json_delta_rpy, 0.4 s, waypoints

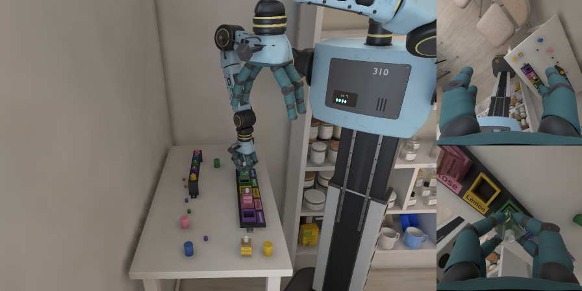R 95 -410 90, 0 0 -100, -10 -100 0, 11, tips 19 -13 129, 19 14 130, -19 14 130, -19 -14 130. L 467 -91 543, 0 0 -100, 0 -100 0, 112, tips 19 66 131, 19 -66 131, -19 -66 131, -19 66 131. Base. Camera 952 201 741, -67 -59 -46, -64 77 -4

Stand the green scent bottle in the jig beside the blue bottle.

{"right": {"position": {"x": 0.8, "y": -0.9, "z": -18.6}, "rotation": {"roll": 0.1, "pitch": 0.1, "yaw": 1.0}, "grip": 0.00, "thumb": {"thumb_x": -0.8, "thumb_y": 20.8, "thumb_z": -10.9}, "index": {"index_x": 0.0, "index_y": -31.9, "index_z": -19.9}, "middle": {"middle_x": 0.0, "middle_y": -33.0, "middle_z": -21.0}, "ring": {"ring_x": 0.0, "ring_y": 31.8, "ring_z": -19.9}}, "left": {"position": {"x": 0.2, "y": -0.3, "z": -0.2}, "rotation": {"roll": 0.0, "pitch": -0.1, "yaw": 0.0}}}
